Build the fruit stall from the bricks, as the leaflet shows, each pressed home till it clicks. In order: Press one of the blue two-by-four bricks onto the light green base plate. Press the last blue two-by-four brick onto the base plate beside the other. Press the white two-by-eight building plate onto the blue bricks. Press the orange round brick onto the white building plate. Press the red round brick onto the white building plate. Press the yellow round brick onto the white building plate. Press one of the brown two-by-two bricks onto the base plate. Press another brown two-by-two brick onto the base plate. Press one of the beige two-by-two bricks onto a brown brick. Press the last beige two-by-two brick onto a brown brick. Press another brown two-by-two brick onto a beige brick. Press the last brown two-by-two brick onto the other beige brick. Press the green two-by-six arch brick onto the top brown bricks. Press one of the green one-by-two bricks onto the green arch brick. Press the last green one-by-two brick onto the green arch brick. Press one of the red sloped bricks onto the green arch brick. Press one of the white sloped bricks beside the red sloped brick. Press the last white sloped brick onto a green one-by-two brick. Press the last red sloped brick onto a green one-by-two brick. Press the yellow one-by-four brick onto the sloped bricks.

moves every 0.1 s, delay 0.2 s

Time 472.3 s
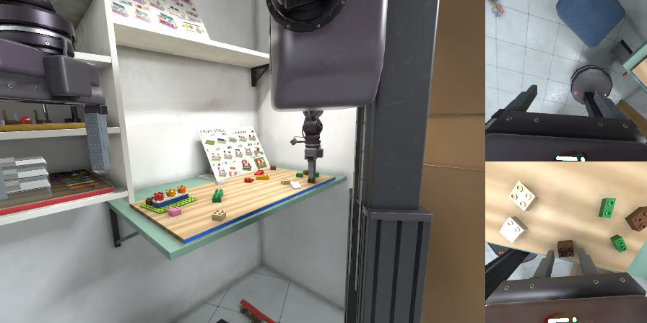C510 R576566510500600500545500590046e596426490 L449514312500600500518500598110e500419266

R501507499
hold
R501499499500499500500
R501499499500499500460
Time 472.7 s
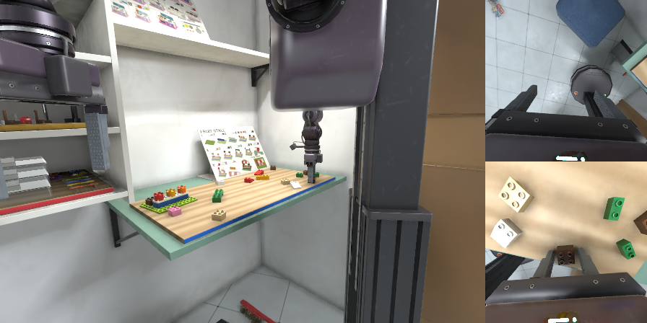C510 R576571510500600500545500590046e595430493 L449514313500600500518500598110e500419266

R501500499500500500460
R501500499500500500460
hold
hold
R500499500500500501464
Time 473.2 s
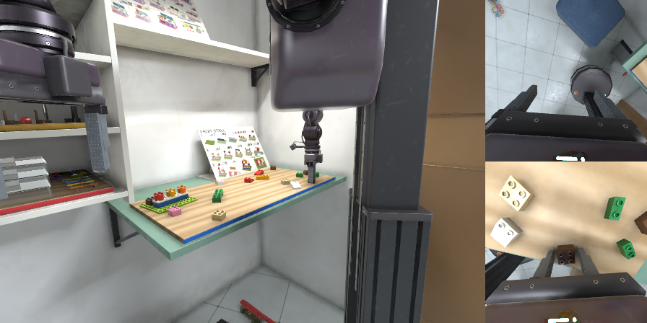C510 R576571510500600500544500590044e594430493 L449514313500600500518500598110e500419266

hold
hold
hold
R501501500
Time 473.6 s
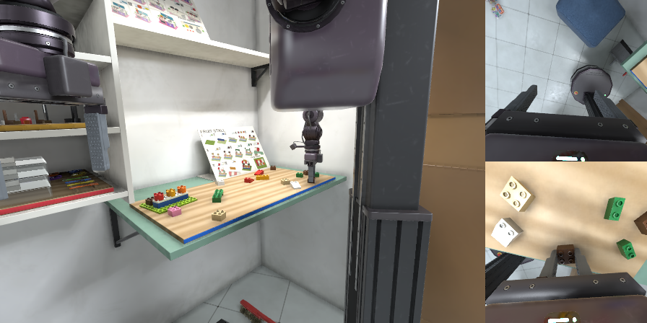C510 R576571510500600500544500590031e595430493 L449514313500600500518500598110e500419266

hold
R501501499
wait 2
R499487499e505491491
R495474499500501500500e505482486
R479471498e501482490
R460475496500501500500e496490499
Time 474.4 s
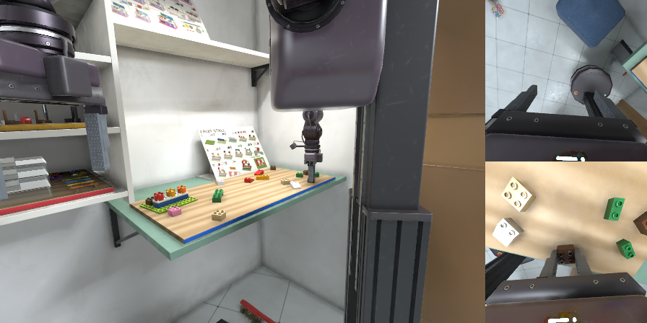C510 R575567510500600500544500590031e596426490 L449514313500600500518500598110e500420266

R448484495500502500500e491503510
R443494495500503500500e488514519
R442498494e483520524
R443499493500502500500e481522525
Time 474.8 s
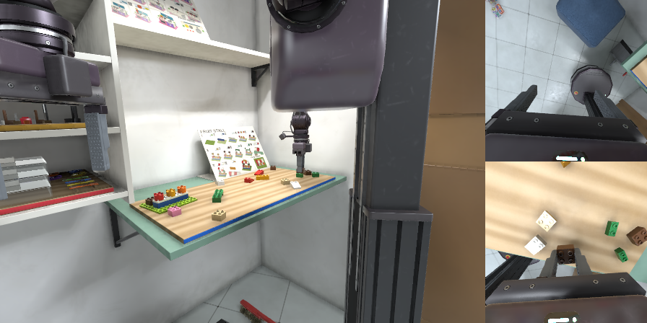C510 R560558509500600500546500589031e594424491 L449514312500600500518500598110e501420266

R445498491500502500500e477524525
R445497490500502500500e470524526
R445498488500503500500e467525525
R445498487
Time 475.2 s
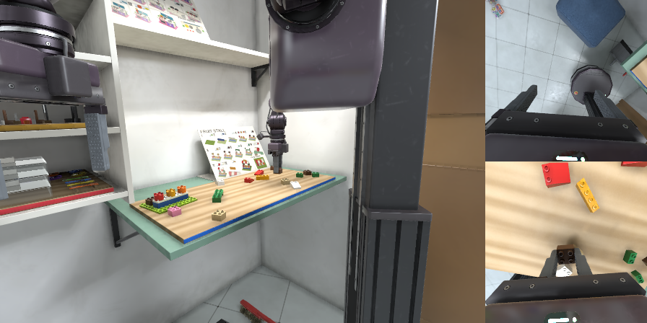C510 R534557506500600500549500587031e586434502 L449514313500600500518500598110e501420266

R444497486500502500500
R443498485500503500500
R443498483
R444497482501502501500
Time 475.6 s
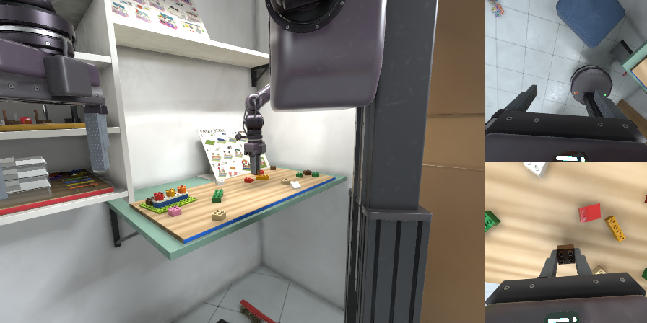C510 R509556501500600500552500585031e569445512 L449514313500600500518500598110e501420266

R444497481501503501500
R445497479500503500500
R445498478500502500500e442516494
R445497477500502501500
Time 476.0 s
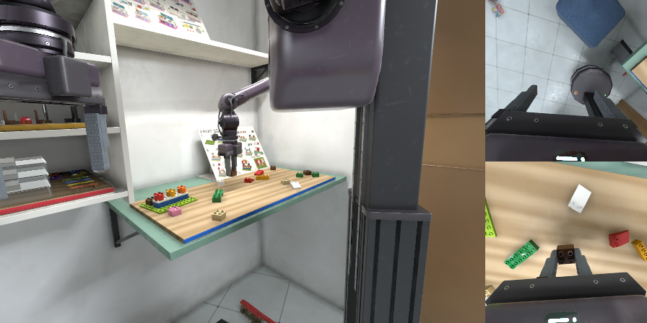C510 R483556493500600501556500583031e546455516 L449514313500600500518500598110e501420266

R445497476500502501500
R447498474500502500500
R447497473500503500500e443503474
R449499473e445497470
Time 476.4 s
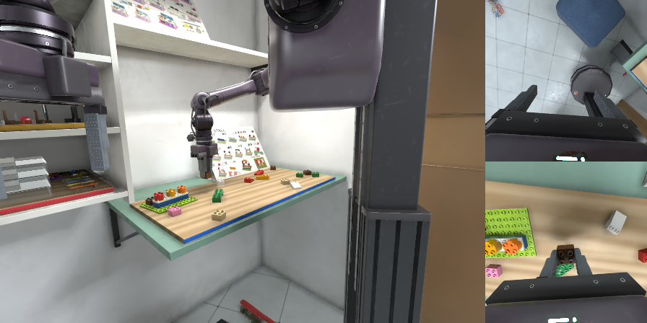C510 R455555482500600500559500581031e515463510 L449514313500600500518500598110e501420266

R458511478500501501500e456505470
R470523483500502501500
R486527492
R497524498
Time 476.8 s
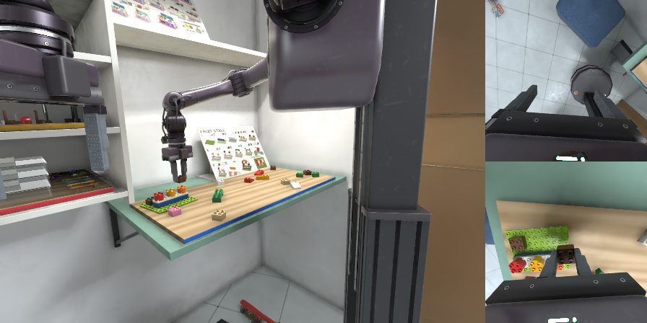C510 R434558471501600500561500579031e496465497 L449514312500600500518500598110e501420265

R502514501
hold
hold
hold
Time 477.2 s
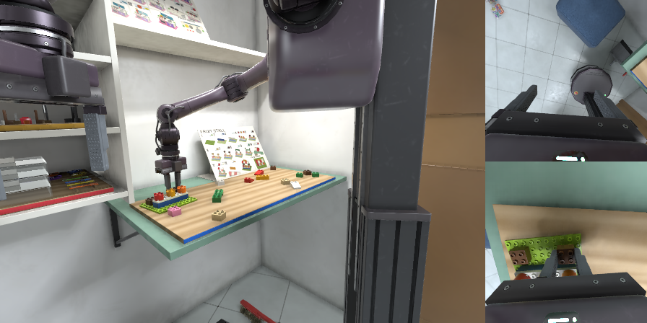C510 R431566470500600500562500578031e494468495 L449514313500600500518500598110e501420265

R501502500500499500500
R501504500
R501504500500499500500
R501504501
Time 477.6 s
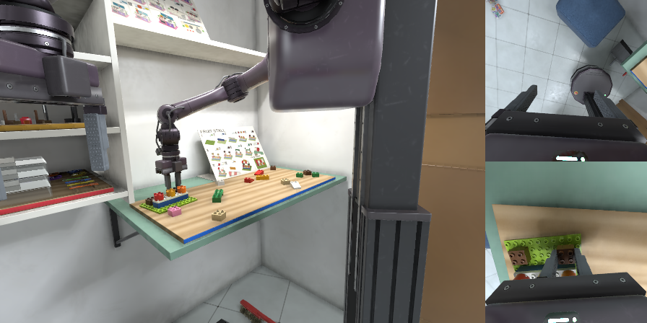C510 R431567470500600500562500579031e494468495 L449514312500600500518500598110e501420265

R502507501
R502510501
R502511501
hold
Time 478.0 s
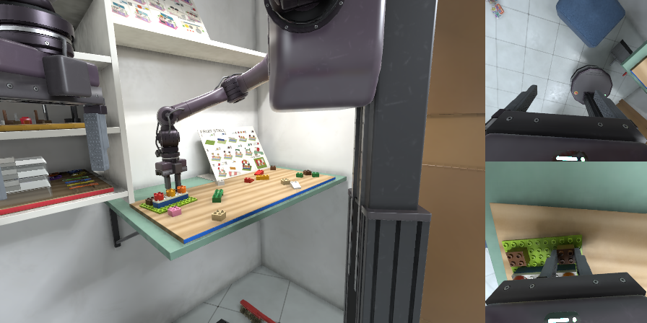C510 R431568470500600500561500579031e494469494 L449514312500600500518500598110e501420265

hold
hold
R503506501
R503501501
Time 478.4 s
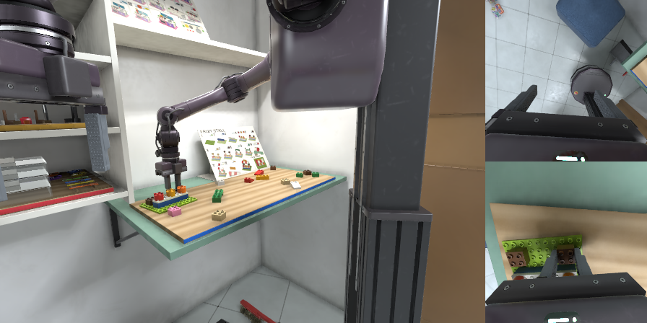C510 R431568470500600500561500579031e493469494 L450514312500600500518500598110e501420266

R503501502
R504501502
R505501503
R505502503
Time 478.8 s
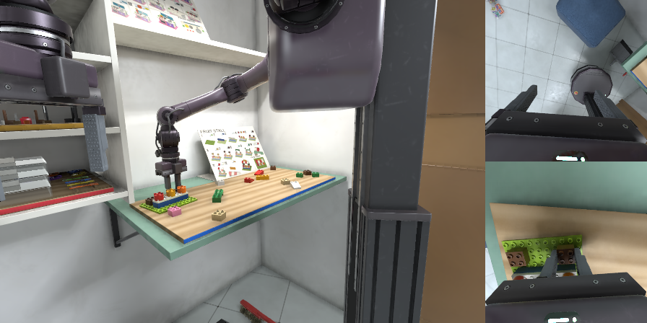C510 R431568470500600500561500579031e494469495 L449514312500600500518500598110e501420266

R502505501
R501509500
R501509500
hold
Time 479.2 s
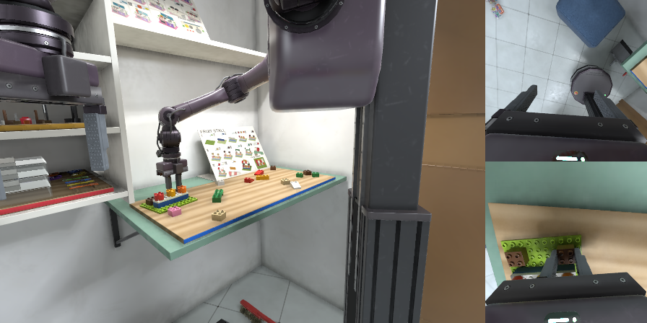C510 R431569470500600500561500579031e495469495 L449514312500600500518500598110e501420265

hold
R502503501
R502500501500500500510
hold
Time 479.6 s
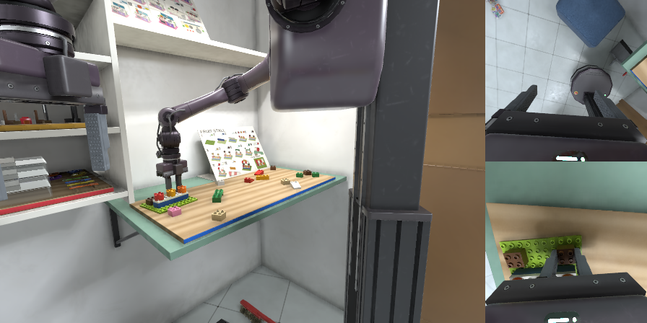C510 R431569470500600500561500579031e494470494 L449514312500600500518500598110e501420266

hold
hold
R501497500
R501486500
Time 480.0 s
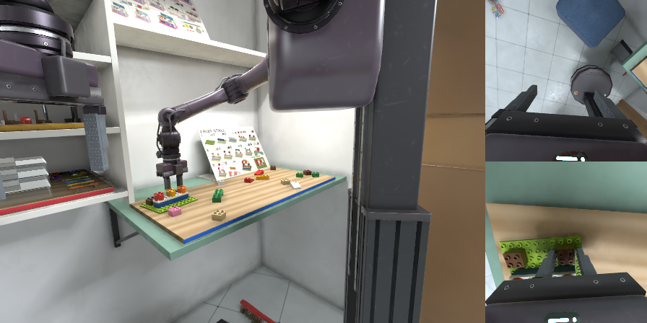C510 R431569470500600500561500579041e495470495 L449514313500600500518500598110e501420265

R502474499500500500505
R505465495
R510462490500499500500e502480507
R523474476500496500500e501478506
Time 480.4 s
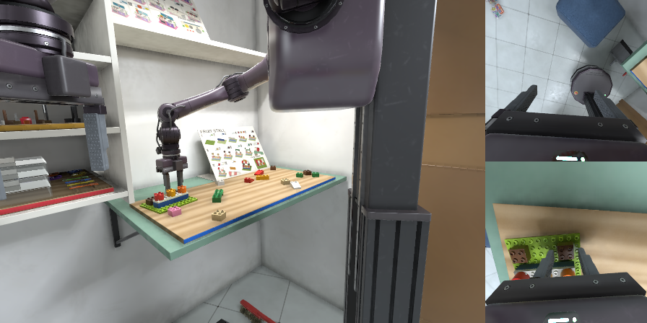C510 R432562470500600500561500579046e496466497 L449514313500600500518500598110e501420265

R536490462500494500500e503486505
R542501457500494500500e501498501
R543505456500494499500e498504498
R542507455499494499500e492502493
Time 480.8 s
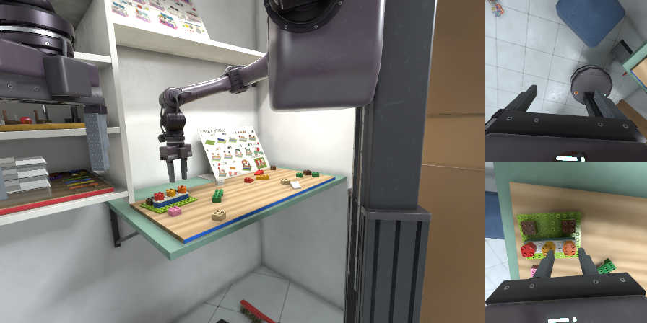C510 R441553459499600500557500582046e498459500 L449514313500600500518500598110e501420265

R541507456499494500500e488499490
R541507457500494500500
R541507457500494500500
R539508458499494500500e479504477
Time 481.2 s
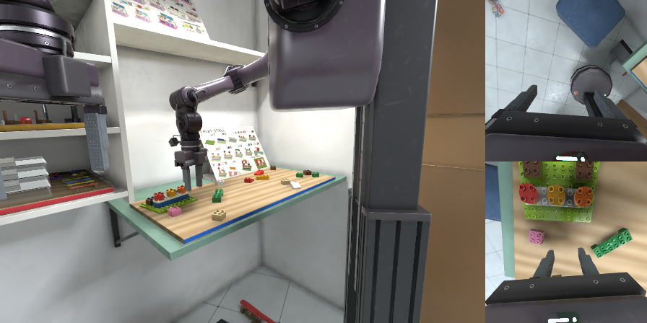C510 R459555439500600500549500587046e495460498 L449514312500600500518500598110e501420266

R535510463500495500500e477502475
R524513475500496500500e485509479
R515515487
R507509495
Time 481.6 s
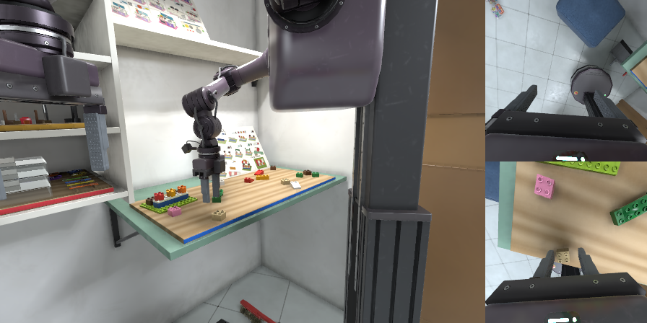C510 R476559421499600500541500591046e486462488 L449514312500600500518500598110e501420266

R503503500
hold
hold
hold
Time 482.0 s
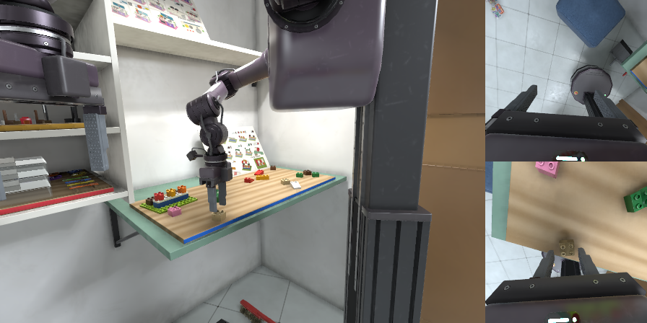C510 R480563417500600500540500592046e485466485 L449514312500600500518500598110e501420266

hold
hold
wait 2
R501508502
R501515503
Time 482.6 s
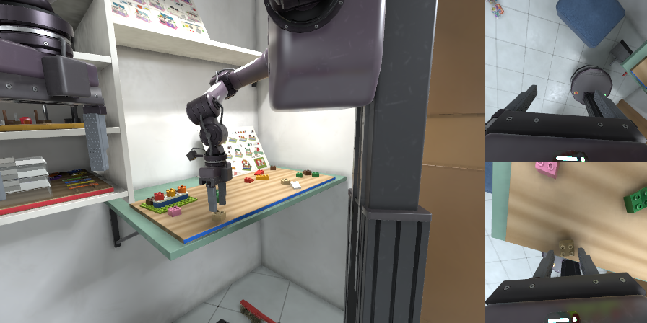C510 R480563417500600500540500592046e485466485 L449514312500600500518500598110e501420266

R502516502
R501512501
R502507500
hold
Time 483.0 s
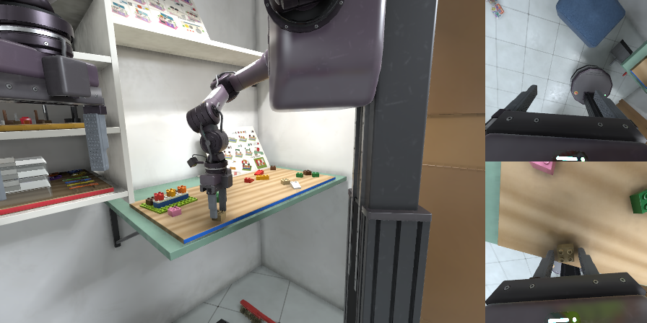C510 R480570418500600500540500592046e485469485 L449514312500600500518500598110e501420266

hold
R500499501500500500460
R500499501500500500460
R501499501500500500460
hold
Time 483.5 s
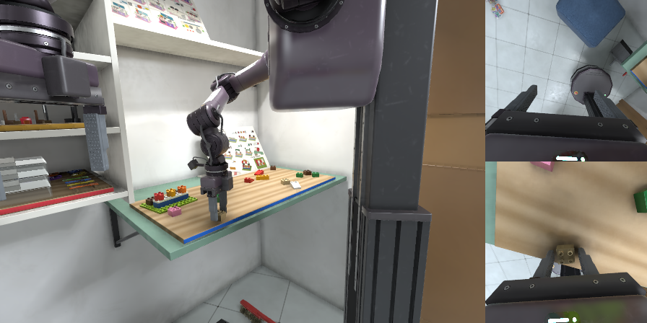C510 R480571418500600500540500592046e485470484 L449514312500600500518500598110e501420266

hold
R501500501499500500461
hold
R501500501500500500500
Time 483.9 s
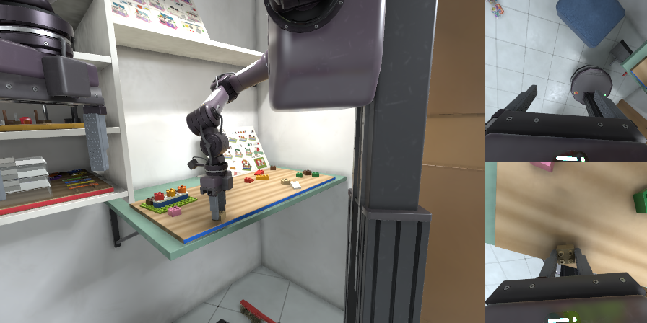C510 R480570418500600500540500592031e485470484 L449514312500600500518500598110e501420266

hold
hold
R501501500
hold
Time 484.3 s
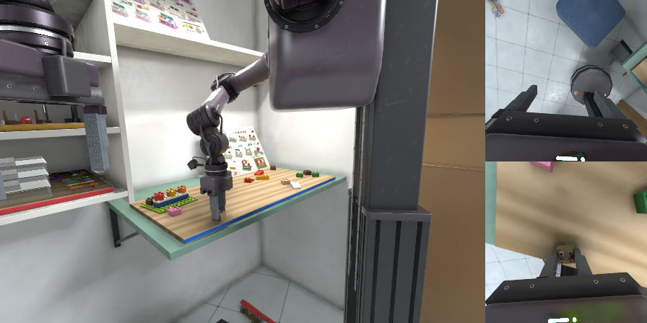C510 R480570418500600500540500592031e486470485 L449514312500600500518500598110e501420266

hold
R500488501
R496475503
R483470510500502500500
R469471518500504500500
R458479523500505500500e504479511
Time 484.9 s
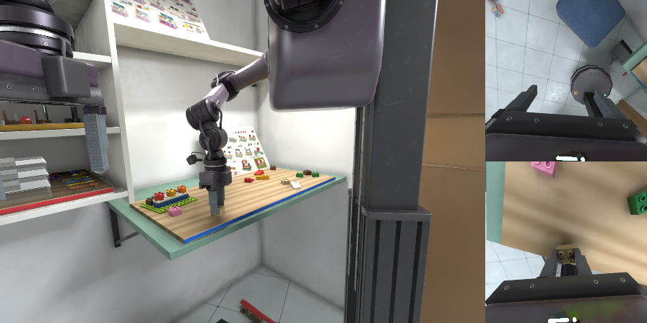C510 R479565418500600500540500592031e486467486 L449514312500600500518500598110e501420266

R451487527500506500500
R448491528500506500500
R449492528500506500500
R450492527500506501500
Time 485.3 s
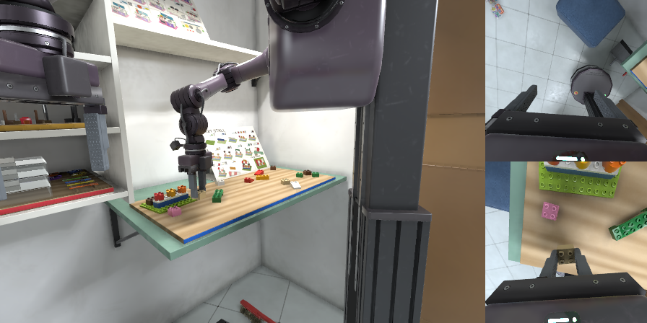C510 R461556428500600500546500589031e487458490 L449514312500600500518500598110e501420266

R450492527501506501500
R449492528501506501500
R450494527500506501500e485494481
R457506523500505500500
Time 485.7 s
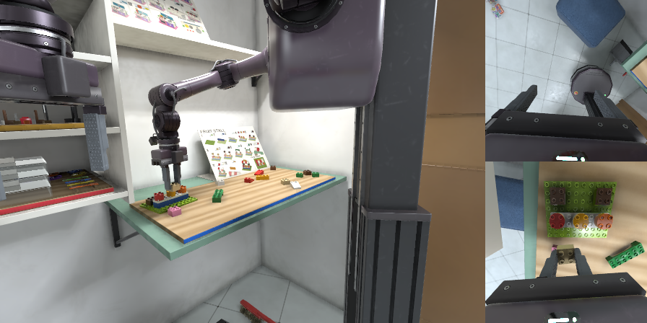C510 R435552442500600500555500583031e484455487 L449514312500600500518500598110e501420265

R466518519500504501500
R483524511
R496522504
R502513501
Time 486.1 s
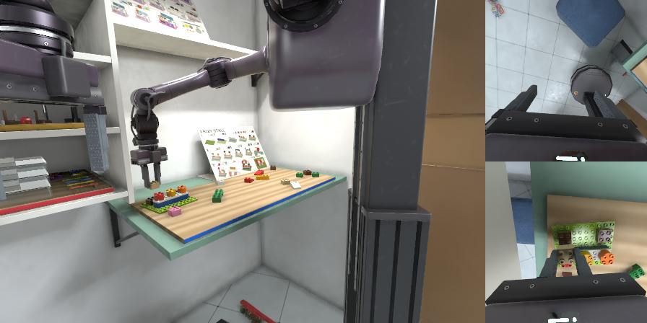C510 R418555450501600500561500579031e479456480 L449514312500600500518500598110e501420265

R503504501
hold
hold
R501502500500501499500
